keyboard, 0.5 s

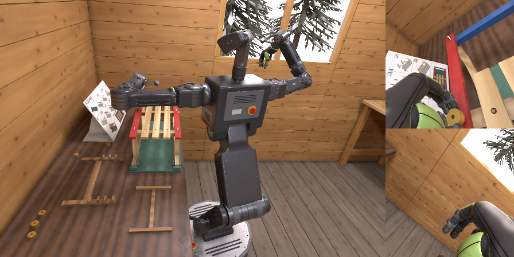R 494 352 1556, 0 100 0, -19 0 98, 34, tips 15 22 125, 24 71 126, 6 72 126, -10 40 66, -22 39 60. L -290 600 1346, -3 100 0, 35 1 -94, 19, tips 16 -28 125, 23 -62 126, 7 -61 126, -10 -43 56, -22 -42 51. Base. Camera 831, 4 48 87, 100 -7 0

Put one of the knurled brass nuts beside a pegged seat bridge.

L> f5 x15 thumb 0 -1 0
